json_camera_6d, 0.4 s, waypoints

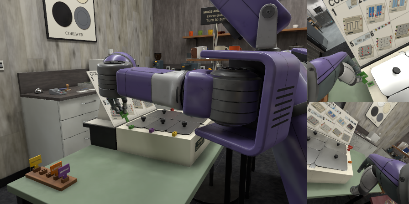R 388 -35 1084, -7 94 33, -55 -31 77, 32, tips 16 15 124, 15 80 125, 6 44 75, -10 40 66. L -136 43 983, 30 93 22, 86 -16 -49, 0, tips 15 -39 124, 23 -53 126, 7 -54 125, -11 -43 56. Base. Camera 426, -2 -98 -19
{"right": {"position": [0.388, -0.035, 1.084], "rotation": [-0.832, 0.127, -0.540, -0.550, -0.313, 0.774], "gripper": 0.032, "thumb": [0.016, 0.015, 0.124], "index": [0.015, 0.080, 0.125], "middle": [0.006, 0.044, 0.075], "ring": [-0.010, 0.040, 0.066]}, "left": {"position": [-0.136, 0.043, 0.983], "rotation": [0.425, -0.333, 0.841, 0.855, -0.155, -0.494], "gripper": 0.000, "thumb": [0.015, -0.039, 0.124], "index": [0.023, -0.053, 0.126], "middle": [0.007, -0.054, 0.125], "ring": [-0.011, -0.043, 0.056]}, "base": [0.000, 0.000, 0.000]}

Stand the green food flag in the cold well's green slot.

{"right": {"position": [0.388, -0.035, 1.084], "rotation": [-0.832, 0.126, -0.540, -0.550, -0.314, 0.774], "gripper": 0.032, "thumb": [0.016, 0.015, 0.124], "index": [0.015, 0.080, 0.125], "middle": [0.006, 0.044, 0.074], "ring": [-0.010, 0.041, 0.065]}, "left": {"position": [-0.132, 0.046, 0.996], "rotation": [0.425, -0.335, 0.841, 0.855, -0.155, -0.494], "gripper": 0.000, "thumb": [0.016, -0.053, 0.119], "index": [0.022, -0.046, 0.123], "middle": [0.006, -0.048, 0.122], "ring": [-0.011, -0.043, 0.056]}, "base": [0.000, 0.000, 0.000]}
